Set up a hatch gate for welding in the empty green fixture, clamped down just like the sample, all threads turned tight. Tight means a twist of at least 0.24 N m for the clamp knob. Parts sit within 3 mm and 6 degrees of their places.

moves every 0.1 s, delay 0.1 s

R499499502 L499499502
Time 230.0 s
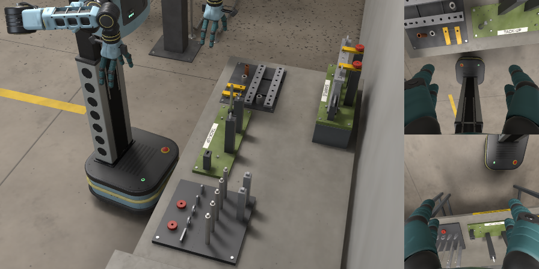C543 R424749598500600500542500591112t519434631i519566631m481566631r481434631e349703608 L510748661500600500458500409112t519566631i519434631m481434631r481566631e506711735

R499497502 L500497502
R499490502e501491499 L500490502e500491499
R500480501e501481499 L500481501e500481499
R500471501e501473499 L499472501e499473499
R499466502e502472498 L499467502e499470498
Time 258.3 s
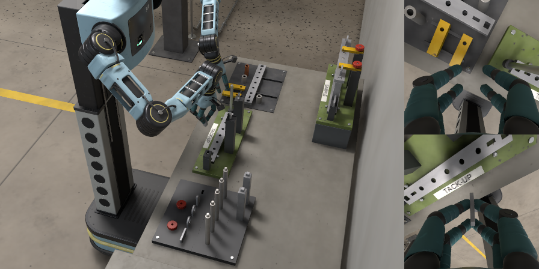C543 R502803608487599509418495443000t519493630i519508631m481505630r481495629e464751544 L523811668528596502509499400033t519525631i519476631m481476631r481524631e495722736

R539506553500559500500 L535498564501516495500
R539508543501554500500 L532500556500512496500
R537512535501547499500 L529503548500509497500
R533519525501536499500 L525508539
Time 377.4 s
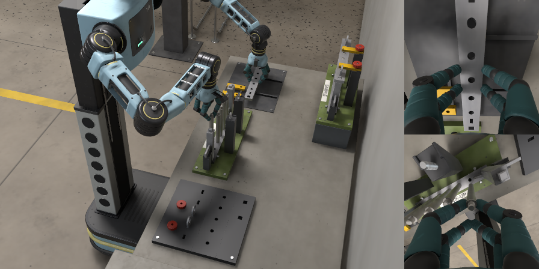C543 R504787588500600499431499428008t519488630i519512630m481505628r481495628e460738526 L559821690500600500595500470029t519522630i519477630m481477630r481523630e501732728

hold
R498499498
R497499497
hold
hold
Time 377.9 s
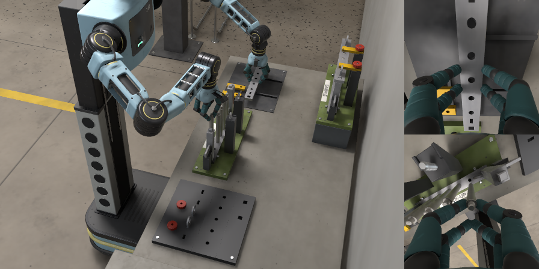C543 R504787588500600499431499428008t519488630i519512630m481505628r481495628e459738525 L559821690500600500595500470029t519522630i519477630m481477630r481523630e501732728

Rt499521489m500474482r500526482 Li501542475
hold
hold
R503499498499501500500
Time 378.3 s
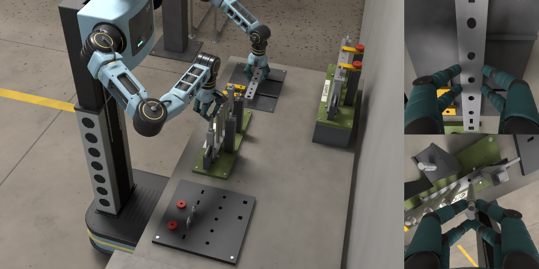C543 R504787588500600499431499428008t518488630i519512630m481505628r481495628e459738525 L559821690500600500595500470029t519522630i519477630m481477630r481523630e501732728

R507499496
R509499496499501499500
R507500496
R504501497
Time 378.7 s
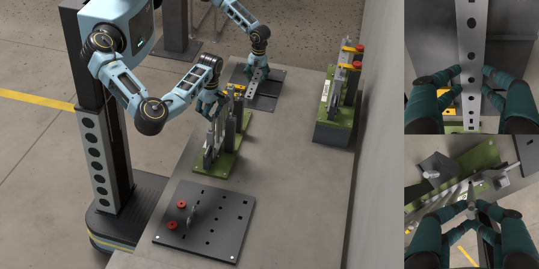C543 R506788587500600498430499429008t518488630i519512630m481505628r481495628e460738526 L559821690500600500595500470029t519522630i519477630m481477630r481523630e501732728

R501503498
R499505499
R499507499
R498509499
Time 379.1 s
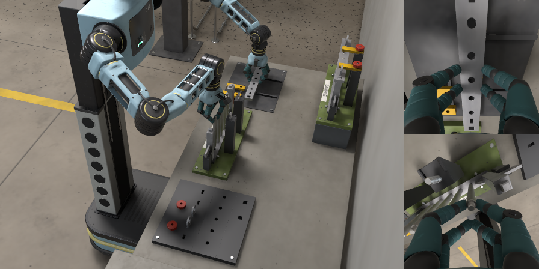C543 R507789586500600498430499429008t518488630i519512630m481505628r481495628e460738526 L559821690500600500595500470029t519522630i519477630m481477630r481523630e501732728

R498509499
R498508499
R498505499 Lt499473488i501542474m501542475r501458475
hold
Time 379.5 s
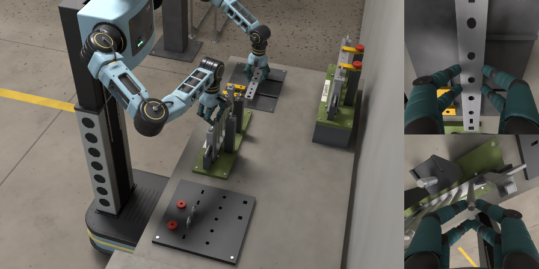C543 R507792586500600498430499429008t518488630i519512630m481505628r481495628e460739526 L559821690500600500595500470029t519522630i519477630m481477630r481523630e501732728

hold
hold
R498499499500500500500t501517492i499474485m500479487r500521487 L497486497
Rt500506498i500490496m500493496r500507496 L496473494
Rt500499500i500501500m500501500r500499500 L493456488
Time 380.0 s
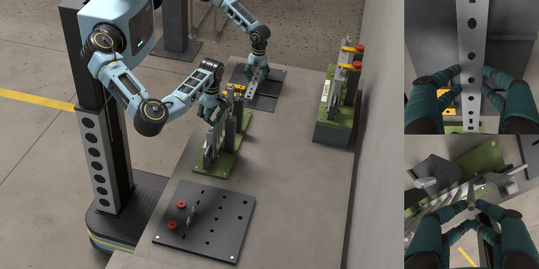C543 R507792586500600498430499429009t518487630i519512630m481505628r481495628e460739526 L558820690500600500595500470029t518522630i519477630m481477630r481522630e500731729

R498499499t500497500i500503500m500503500r500497500 L490444482e499480509
Rt500495500i500504500m500505500r500495500 L486439474e501479507
R498498499 L483438467
R498489497m500504500r500496500 L478441459
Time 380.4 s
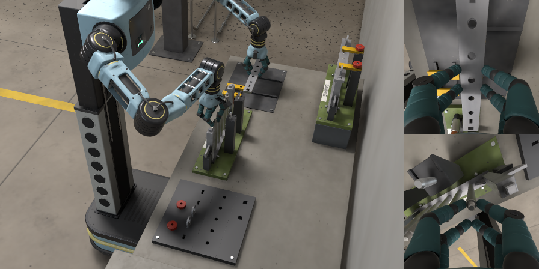C543 R507792586500600498430499429016t518483630i519516630m481509628r481491628e460739526 L556804684500600500595500470029t518522630i519477630m481477630r481522630e500725732

R498478494i500502500m500507501r500493501 L475442452
R498463486t500499501i500502500m500508502r500493502 L471443445
R497455478501501500500m500507502r500493502 L468445439
R496463467501503501500t500499501i500502501m500505502 L465452435
